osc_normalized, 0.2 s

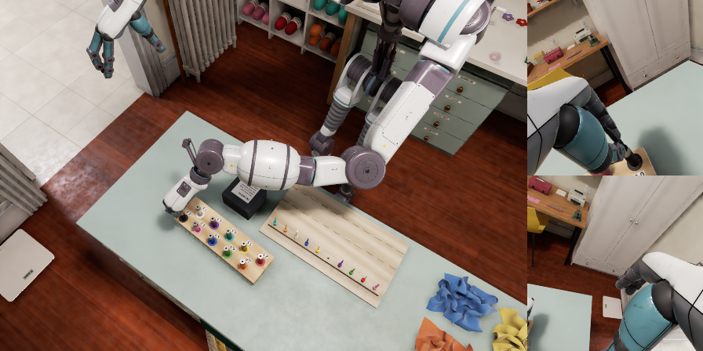R 750 -291 586, 0 0 -100, 98 -20 -1, 119, tips 21 -13 152, 30 130 154, 6 130 155. L 855 -118 127, 8 -12 -99, -99 -10 -7, 0, tips 22 -45 153, 24 -72 154, 9 -56 78. Base. Camera 1027 415 1242, -35 -33 -87, -70 72 1

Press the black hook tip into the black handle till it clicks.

[0.000, 0.000, 0.000, 0.000, 0.000, 0.000, -1.00, 0.000, 0.000, 0.000, 0.000, 0.000, 0.000, 0.000, 0.000, 0.000, 0.002, -0.001, -0.019, 0.000, 0.000, 0.000, 1.00, 0.000, 0.000, 0.000, 0.000, 0.000, 0.000, 0.000, 0.000, 0.000, 0.000, 0.000, 0.000]
